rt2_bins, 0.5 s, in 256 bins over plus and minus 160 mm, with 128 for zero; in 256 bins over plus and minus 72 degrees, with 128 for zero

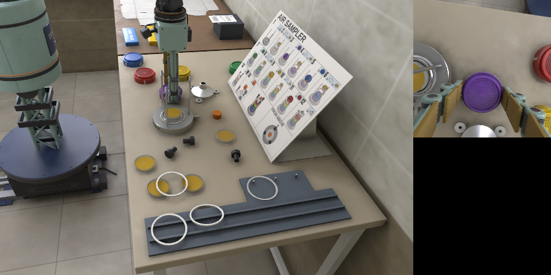R 563 -460 38, 0 0 -100, -1 100 0, 76. Base. Camera 430 -1360 632, 22 72 -66, 97 -23 7

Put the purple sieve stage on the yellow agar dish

0 127 122 210 128 128 128 152 128 128 128
